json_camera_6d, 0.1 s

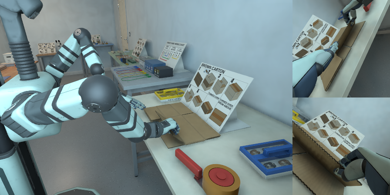R 120 152 802, 40 55 73, 74 -67 10, 0, tips 13 32 103, 16 42 104, 2 42 104, -11 41 102. L -94 79 933, 16 92 37, -99 13 12, 23, tips 49 -87 62, 22 -117 86, 3 -128 86, -15 -120 83. Base. Camera 1282, -5 -92 -38
{"right": {"position": [0.120, 0.152, 0.802], "rotation": [-0.540, -0.500, 0.677, 0.739, -0.667, 0.096], "gripper": 0.000, "thumb": [0.013, 0.032, 0.103], "index": [0.016, 0.042, 0.104], "middle": [0.002, 0.042, 0.104], "ring": [-0.011, 0.041, 0.102]}, "left": {"position": [-0.094, 0.079, 0.933], "rotation": [-0.060, 0.382, -0.922, -0.985, 0.127, 0.116], "gripper": 0.023, "thumb": [0.049, -0.087, 0.062], "index": [0.022, -0.117, 0.086], "middle": [0.003, -0.128, 0.086], "ring": [-0.015, -0.120, 0.083]}, "base": [0.000, 0.000, 0.000]}

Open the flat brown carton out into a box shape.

{"right": {"position": [0.120, 0.153, 0.802], "rotation": [-0.539, -0.502, 0.676, 0.741, -0.665, 0.096], "gripper": 0.000, "thumb": [0.014, 0.058, 0.090], "index": [0.017, 0.029, 0.097], "middle": [0.004, 0.036, 0.101], "ring": [-0.010, 0.036, 0.099]}, "left": {"position": [-0.091, 0.100, 0.932], "rotation": [-0.020, 0.381, -0.925, -0.983, 0.163, 0.088], "gripper": 0.023, "thumb": [0.047, -0.088, 0.062], "index": [0.023, -0.119, 0.083], "middle": [0.003, -0.129, 0.086], "ring": [-0.015, -0.121, 0.082]}, "base": [0.000, 0.000, 0.000]}
